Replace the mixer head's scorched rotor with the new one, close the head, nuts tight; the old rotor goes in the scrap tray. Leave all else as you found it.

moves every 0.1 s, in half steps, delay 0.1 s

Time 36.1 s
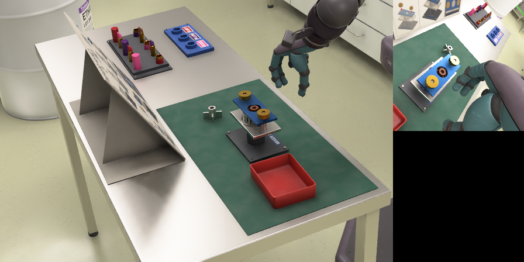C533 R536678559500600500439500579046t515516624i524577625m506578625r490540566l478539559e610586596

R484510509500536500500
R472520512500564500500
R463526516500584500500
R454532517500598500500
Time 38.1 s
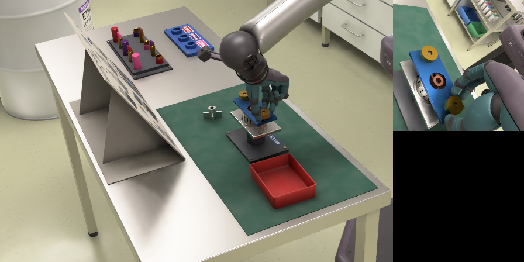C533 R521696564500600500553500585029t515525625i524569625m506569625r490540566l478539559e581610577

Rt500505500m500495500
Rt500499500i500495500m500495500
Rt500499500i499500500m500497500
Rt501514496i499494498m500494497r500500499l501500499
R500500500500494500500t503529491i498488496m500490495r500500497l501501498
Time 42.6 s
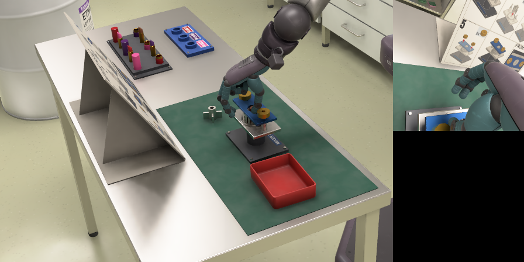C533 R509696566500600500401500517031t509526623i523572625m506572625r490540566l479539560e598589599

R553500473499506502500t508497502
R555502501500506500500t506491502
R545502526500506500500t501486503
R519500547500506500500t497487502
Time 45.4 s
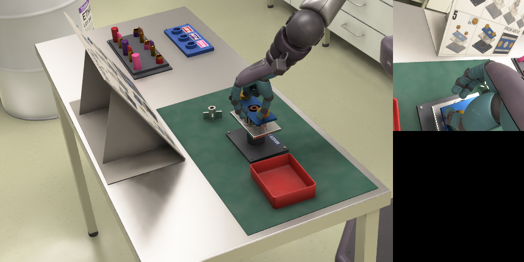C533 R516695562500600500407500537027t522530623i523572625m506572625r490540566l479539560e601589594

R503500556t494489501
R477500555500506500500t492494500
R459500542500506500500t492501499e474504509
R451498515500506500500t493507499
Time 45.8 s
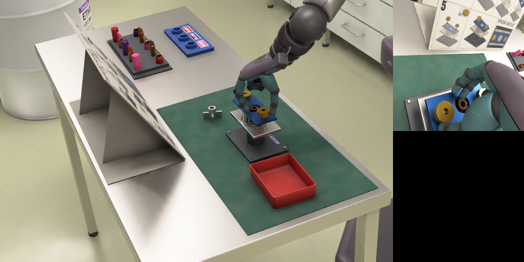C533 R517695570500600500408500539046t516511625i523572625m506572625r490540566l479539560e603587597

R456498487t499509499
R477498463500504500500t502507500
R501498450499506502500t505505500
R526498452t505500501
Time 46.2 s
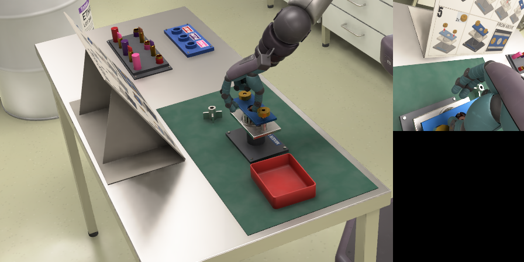C533 R510695568500600500409500542031t510525623i523572625m506572625r490540566l479539560e598590596

R545500463500506500500t505495501
R553502490t502490502
R550502515500510500500t498489502
R538498519500530500500t497493501
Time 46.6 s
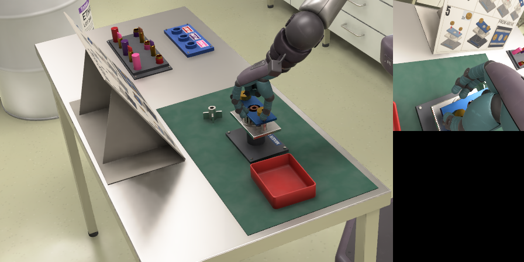C533 R517695562500600500410500544033t519523624i523572625m506572625r490540566l479539560e600590593

R525498510500554500500t497496500
R513500499500582500500t497500500
R506500499500594500500t499502499
R504500501500572500500t500503499
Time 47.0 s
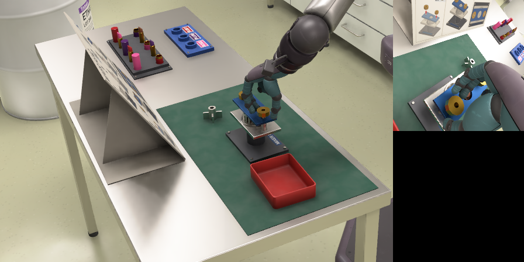C533 R521695564499600499431500572038t515519625i523572625m506572625r490540566l479539560e601591590

hold
R503498502t500501500
hold
hold
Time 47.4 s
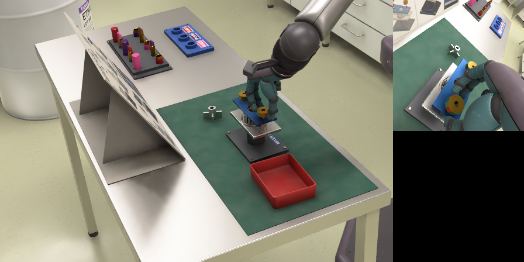C533 R521695564499600500450500587035t515521624i523572625m506572625r490540566l479539560e598594584

Rt500504500i500496500m500496500
hold
Rt500504500i500496500m500496500
Rt500504500i500496500m500496500
Ri500496500m500496500
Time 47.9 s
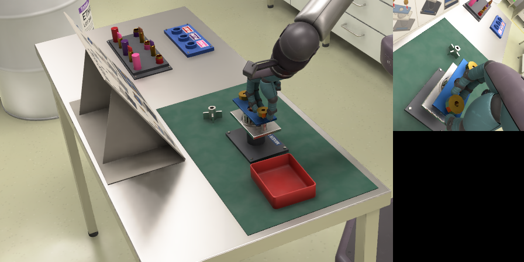C533 R521695564499600500450500587029t515524624i523568625m506569625r490540566l479539560e598594584

Rt500503500i500496500m500496500
Ri500499500m500499500
Rt501511497i499495498m500496498r500500498l500500498
Rt502519494i499492497m499492496r500500497
Rt502520493i499490497m499491496l501500497
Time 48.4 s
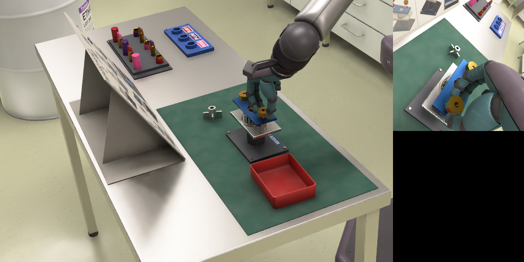C533 R521695564499600500450500586023t515527624i523566625m506566625r490540565l479539559e598594584

R501498503500496500500t501520494i499489497m499490497r500500497
R499498504500464500500r500500497l501500498
R499498504500428500500l500500498
R502498504500402500500r500500497l500500498
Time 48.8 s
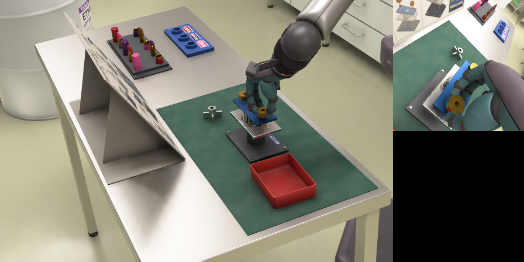C533 R521695564500600500441500581021t515528624i524565625m505565625r491540562l480539556e598594585

R502498504500392500500
R502498501500390500500t502520494r499500497l500500498
R502498501499394502500
R503494502499426502500
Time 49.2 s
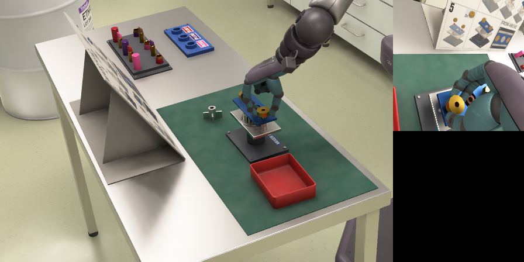C533 R521695564500600500404500530021t515528624i524565625m505565625r490540559l479540554e604587595

R503490502499460502500r500501498l500501498
hold
hold
Rr500502499l500501499
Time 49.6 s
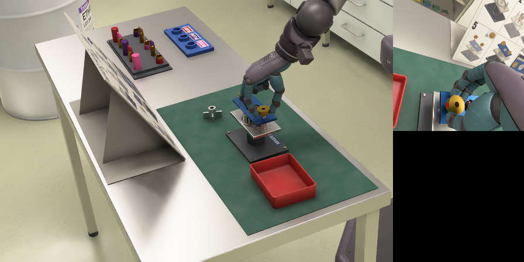C533 R521694564500600500400500504021t515528624i524565625m505565625r490540557l478541552e606585602

R501498503
hold
R501496503
R501488503500504500500t502517495i498491498m501492497r499501500
R504476505500508500500i498492498
R521460512500514500500t502516496m500493497
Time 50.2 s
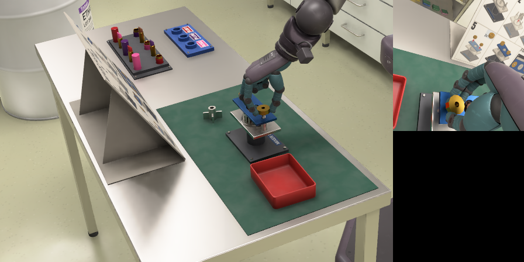C533 R521693564500600500400500506022t515528624i524565625m506565625r490542556l478541551e606585602

R546454522500518500500t501515496
R579478537500524500500
R602516549498528499500
R598562548498534499500i499492498e523496506
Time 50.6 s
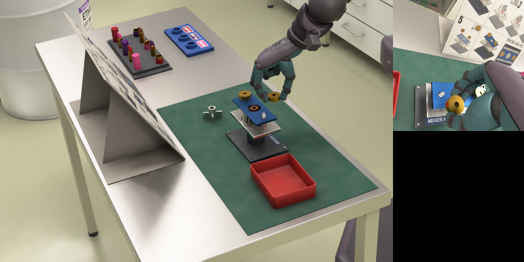C533 R530688568499600500401499517022t515528624i523565625m506565625r489543556l478541551e613582606

R578592539500536500500e488508472
R545612523501536498500
R522616510501534498500
R508612503500530500500
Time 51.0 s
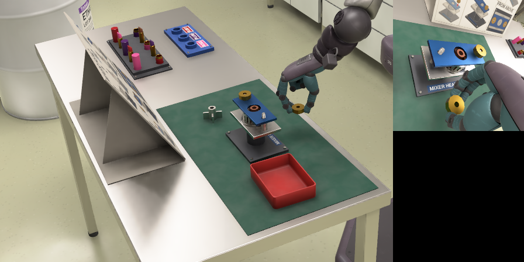C533 R541701573499600500406500535022t515528624i523565625m506565625r489543556l478541551e613583604

R502598501500526500500
R501572503500518500500
R501544503500514500500
R501520503
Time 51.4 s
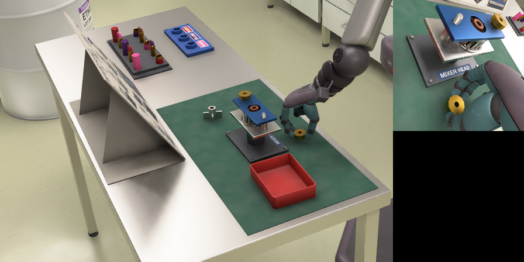C533 R542720573500600500414500550022t515528624i523565625m506565625r489543556l478541551e604590588

hold
hold
hold
Rt500507498i500496499m500497499
Rt500499500i500499500m500499500
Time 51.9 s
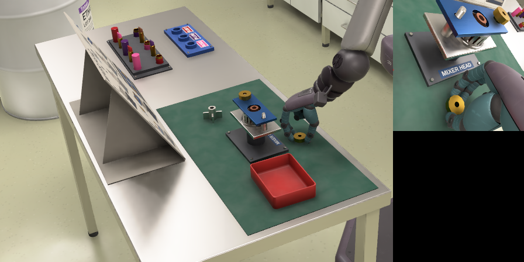C533 R542721573500600500415500552022t515528624i523565625m506565625r489543556l478541551e602592585

Rt500498500i500502500m500502500
Rt500496500i500505500m500504500
Rt500491500i500512500m500511500r500499502l500499501
Rt500490500i500511500m500512500r501497503l501497503
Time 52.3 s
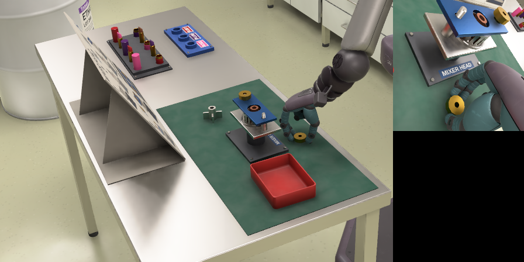C533 R542721573500600500415500552028t515524624i524568625m506568625r489543556l478541551e602592585

Rt500493500i500510500m500508500r500498506l501498505
Ri500506500r500499504
Rr500500503
Ri500499500r500500502l500501503
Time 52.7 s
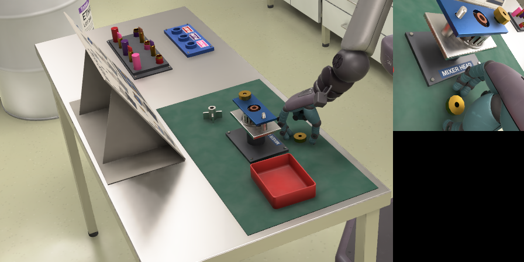C533 R542721573500600500415500552047t515516624i524579625m506577625r490540562l479539556e602592585

Rr500500502l500500504
Ri500497500r500500502l500500503
R501490503500510500500r500500502
R501476503499528502500r500500502
R499450504499556502500r500500502
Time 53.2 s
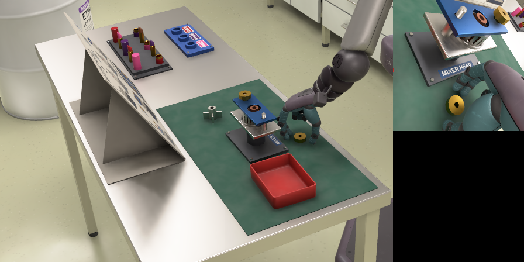C533 R542721573500600500415500553046t515516624i524577625m506577625r490540564l478539559e602592585

R501420503500584500500
R491398506498606499500
R477386513499616497500i500501500
R449384525499620497500e463512508
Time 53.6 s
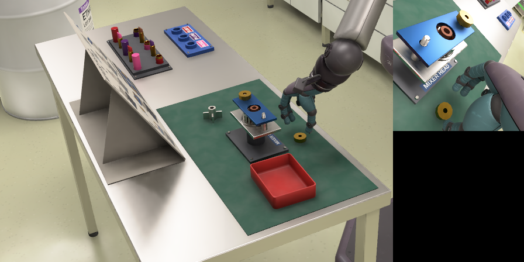C533 R542712574499600500438499579046t515516624i524577625m506577625r490540566l478539559e603590589

R416384537499620497500
R393404546498622499500
R382436552498620499500
R391480549498608499500
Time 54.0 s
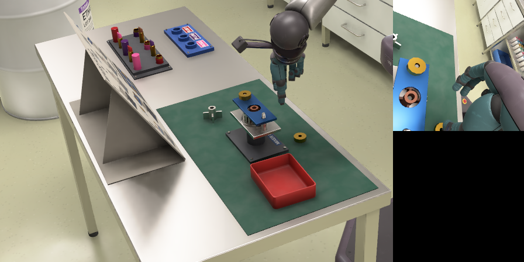C533 R529690578499600500514500599047t515516624i524578625m506577625r490540566l478539559e595594589

R410518542500588500500
R441532530500560500500
R470524518500532500500
hold
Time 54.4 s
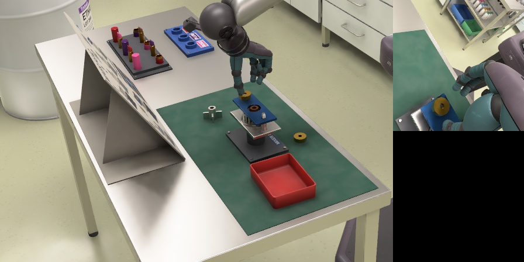C533 R513690585500600500565500576047t515516624i524578625m506577625r490540566l478539559e576607587

hold
hold
hold
R501508503t500505500i500495500m500495500
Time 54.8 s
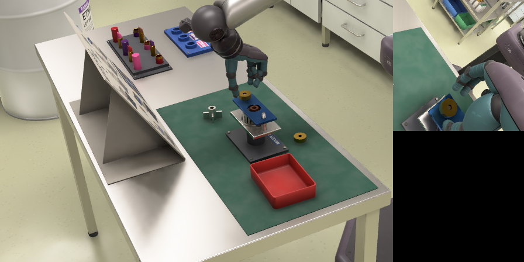C533 R512691586500600499569500573047t515516624i524578625m506577625r490540566l478539559e574609587

R500516500
R502522501i500495500
R502522501t500504500i500495500m501495500
R501518503i500495500
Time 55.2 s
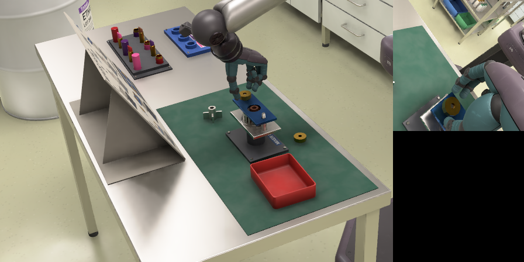C533 R512694586500600500569500573037t515520624i524572625m506573625r490540566l478539559e574610586

R501512503t500503500i500495500m500495500
Rt500504500i500495500m500495500
Rt500504500i500495500m500495500
Rt500504500i500495500m500495500
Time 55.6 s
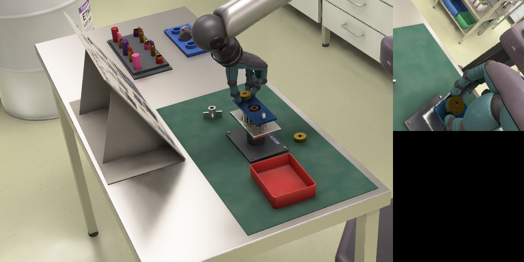C533 R512696586500600500569500573027t515524624i524566626m506567625r490540566l478539559e573611586

Rt500504500i500499500m500501500
Rt501511497i499494498m499494498r500500499l501500499
R500500500500494500500t502524492i498488496m499488495r500500497l501500497
R502500501500462500500t503533486i497482493m499482492
R502498501500424500500t503532487r500500497e537464499
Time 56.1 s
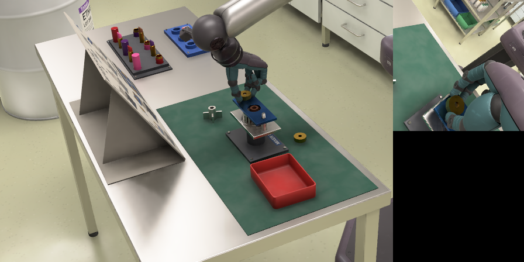C533 R511696586500600500568500573022t516528624i524565625m506565625r490540565l479539558e573611586

R502498501500396500500t503532487i498481493m500483492r500500497l501500498
R502498501502386501500m500483493l501501498
R502498501502384501500r500500497l501501498
R502498501500382500500r500500497l500500498
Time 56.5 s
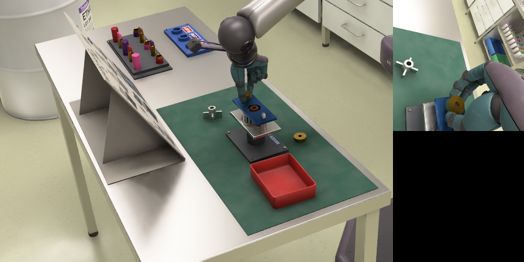C533 R511696586500600500514500599021t515528624i525563625m506564625r490540561l479540555e581603586

R501498503500382500500
R502498501499384502500r500501497l500500498
R502498501499384502500e555450562
R502498501499384502500
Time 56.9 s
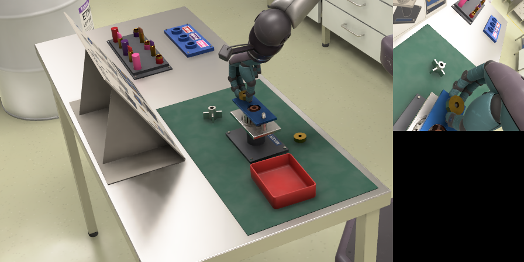C533 R511696586500600500447500585020t515528624i525563625m506564625r490540558l479540553e593593592

R502498501500384500500i496483494r499501499l500501499
R502498501499390502500
R502498501499424502500
R502498501499460502500r500502499l500501499
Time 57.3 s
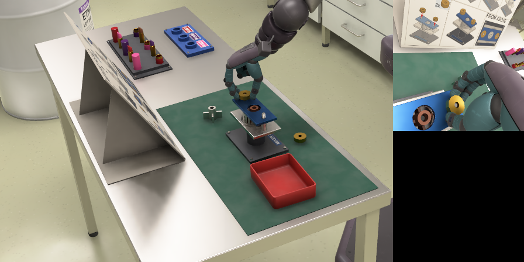C533 R511696586501600500405500533021t516528624i524564625m506564625r490541557l478541552e600587604

R502498501
hold
hold
R495498504t501525491i498486495m500487494
R487498508t500509498i499495499m500496499
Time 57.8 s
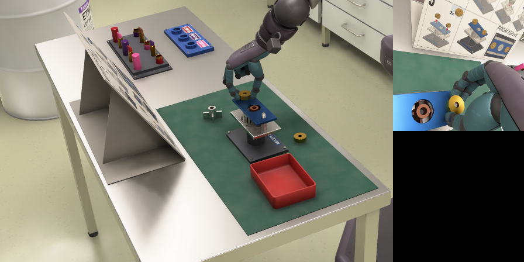C533 R512696586500600500403500523021t516528624i524564625m506564625r490543556l478542551e601585607

R481498524500502500500t500499500i500501500m500501500
R473498540500504500500t500498499i500504500m500504500
R459498545500506500500t500499499i500508500m500507500
R449500535499506502500t499502499i500508500m500508500r500498504l500498504
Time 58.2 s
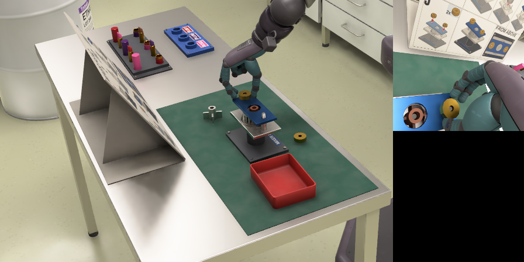C533 R509696589500600500403500524034t516517625i524565625m506565625r490543556l478542551e600586607

R448498508499506502500t500507499r500499503l500499503
R458498481t503509499r500498507l501498506
R482498459500506500500t504508499
R506498448500506500500t505506500r500500504l500500503
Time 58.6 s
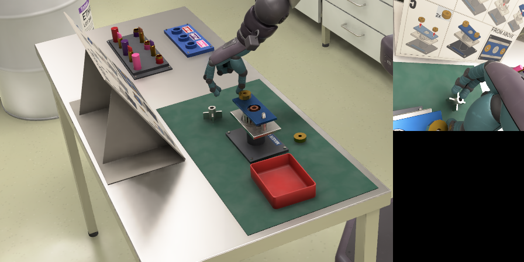C533 R501696591500600500404500526035t511522623i524572625m506572625r490541561l478540555e594588608

R532498454500506500500t505501501r500500502l500500502
R548498470499506502500t505496502r500500502l500500502
R553500497t503491502
R545502523500506500500t500489502r500500502
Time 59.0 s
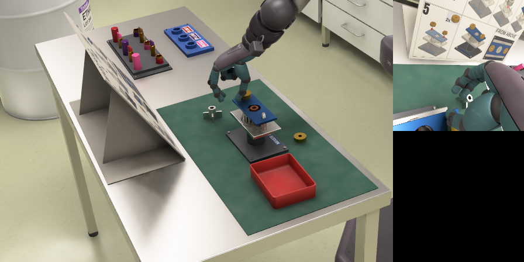C533 R505695583500600499404500529026t519531623i524572625m506572625r490541565l478539559e596588604

R523500545500506500500t497489502
R500500556500506500500t494492501
R473500554500506500500t492496500
R457500541500506500500t492503499
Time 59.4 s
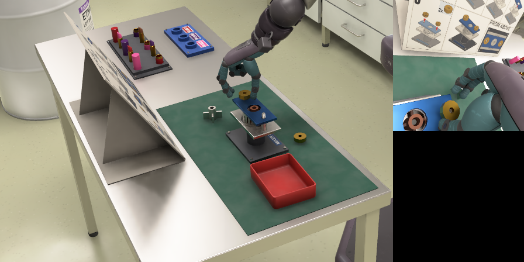C533 R509696589500600499405500532044t520513625i524572625m506572625r490541566l478539559e600586605

R450498512500506500500t494509499e463516501
R457498485500506500500t499512499e466516493
R477496462t503511500e479512485
R501498450500506500500t507509500e493508478
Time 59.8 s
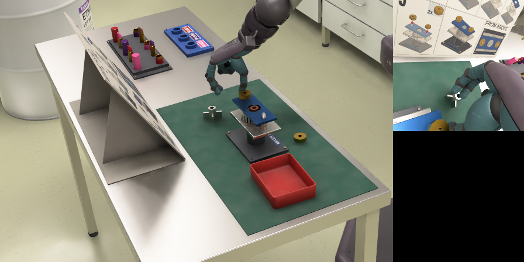C533 R501696592500600500406500535037t507520624i524572625m506572625r490541566l478539559e595588606

R528498452t508504501
R547500464500506500500t509497501
R553502493500506500500t506491502
R548502518500506500500t502487502
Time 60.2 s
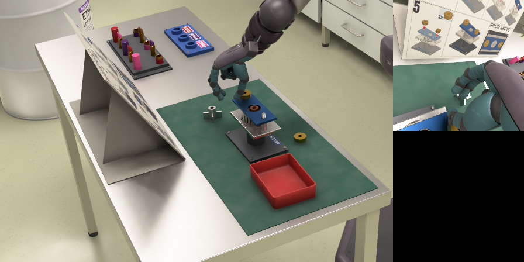C533 R505695584500600500407500537024t519533623i524572625m506572625r490541566l478539559e595588603

R528500544500506500500t497487502
R505500557500506500500t494490501
R477500557500506500500t492494500
R459500545500506500500t492501500
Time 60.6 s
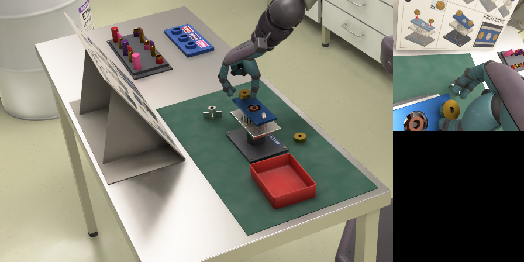C533 R509695589500600499408500540043t520513625i524572625m506572625r490541566l478539559e599586604

R450498516500506500500t494507499
R456498489500506500500t499511499
R474498463502506501500t503512499
R496498449t507510500
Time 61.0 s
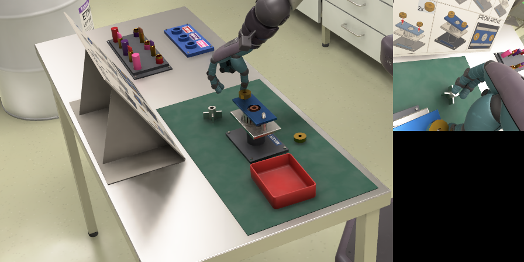C533 R502695593500600500410500543039t507518624i524572625m506572625r490541566l478539559e595588605

R523498448499506502500t509505501
R542500461t509498502
R552502487500506500500t507491502
R550502515500506500500t502487502
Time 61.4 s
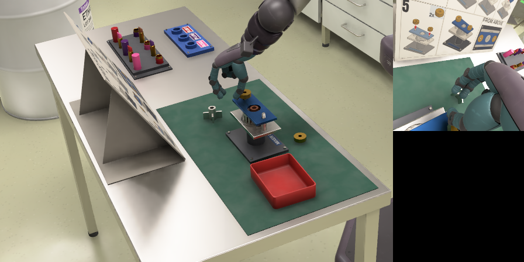C533 R505695585500600499411500545024t519533623i524572625m506572625r490541566l478539559e595589601

R532500542500506500500t497487502
R510500556500506500500t494489501
R482500558500506500500t492495500
R463500547500506500500t492501500
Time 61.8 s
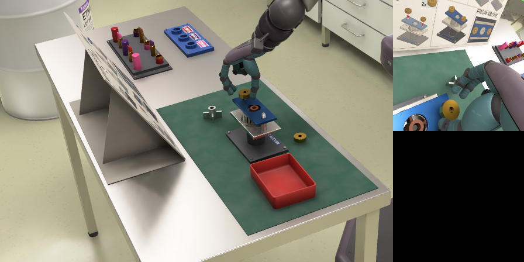C533 R510695590500600500412500548044t520513625i524572625m506572625r490541566l478539559e600587603

R454500521500506500500t494508500
R454498493500506500500t499512500
R471498465500506500500t503512499
R492498448500506500500t506510499e485512483
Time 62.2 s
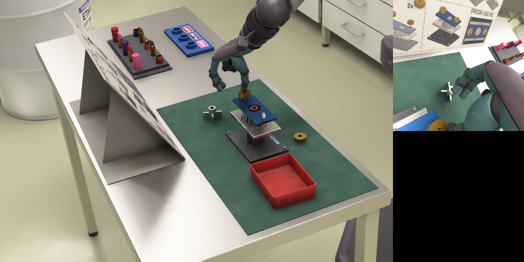C533 R503695593500600500414500551039t507518624i524572625m506572625r490541566l478539559e595589603

R519500448500506500500t508504500
R539500457t508497501
R551500482500506500500t506491502
R552502509500506500500t502487503
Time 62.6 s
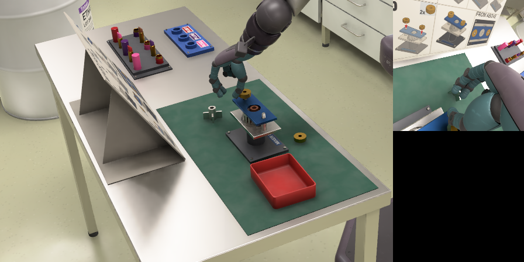C533 R504695585500600500415500553023t519534622i524572625m506572625r490541566l478539559e595590600

R534502538500506500500t498486502
R513500555500506500500t495491501
R485500557500506500500t495496500
R467500548500506500500t495502500
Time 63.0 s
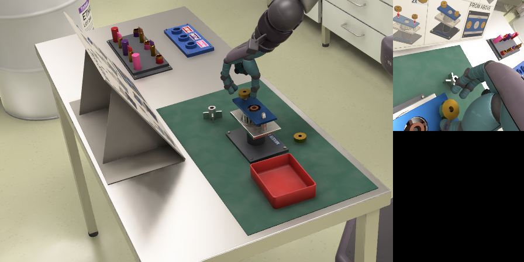C533 R510695590500600500417500555043t517514625i524572625m506572625r490541566l478539559e599587602

R455500523500506500500t498505500
R455498495t502507500
R471498468500506500500t504506500
R491498450t505504500
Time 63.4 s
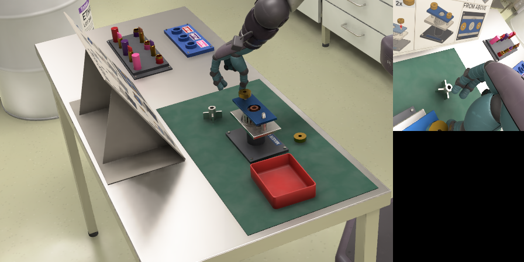C533 R503695594500600500418500558036t511521624i524572625m506572625r490541566l478539559e595589602

R517500446499506502500t505500500
R537500457499506502500t503495501
R549502482500506500500t500493501
R550500505500510500500t498493501
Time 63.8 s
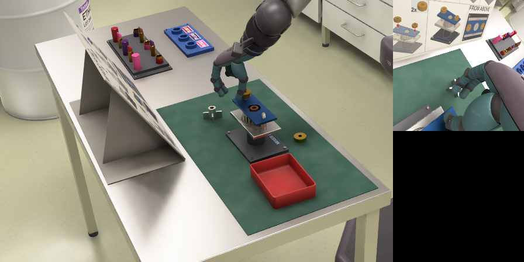C533 R504695586500600499420500560031t518526624i524572625m506572625r490541566l478539559e594590599

R538498512500528500500
R525498505500554500500t497498500
R512500496500582500500t498501500
R505500496501594498500e452540453
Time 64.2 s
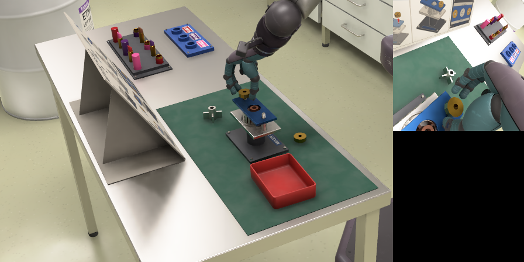C533 R511695586500600499434500575038t516519625i524572625m506572625r490541566l478539559e597589597

R504500498501572498500t499502499
hold
R503498502500512500500t500501500
hold
